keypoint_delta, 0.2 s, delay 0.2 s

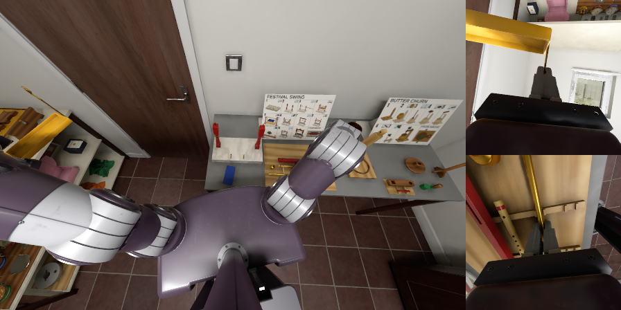R 382 893 325, 0 100 0, -4 0 -100, 9. L -692 384 216, -77 55 32, -39 0 -92, 3. Base. Camera 920, 0 89 46, 100 0 0

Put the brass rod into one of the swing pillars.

R500491500500500491501500509 L501500501501499504498499496 B500500500
